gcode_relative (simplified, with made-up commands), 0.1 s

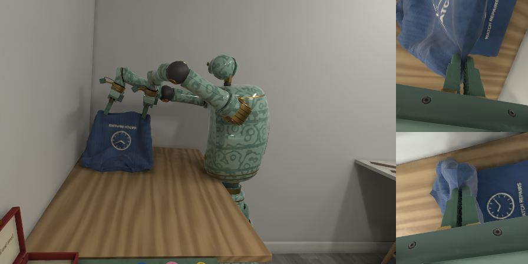R 682 -29 1070, 36 2 -93, 7 -100 0, 3. L 495 -37 1071, 21 -28 -94, 7 -95 29, 7. Base. Camera 414 1549 1319, -13 -97 -19, -99 11 11

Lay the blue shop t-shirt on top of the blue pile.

T1 G91 G1 X-1.0 Y5.8 Z0.2 A0.0 B0.0 C0.0 S0.0
T2 G91 G1 X0.3 Y5.4 Z0.1 A0.0 B0.0 C0.0 S4.4
M100 (base) 0.5 -4.1 -0.2
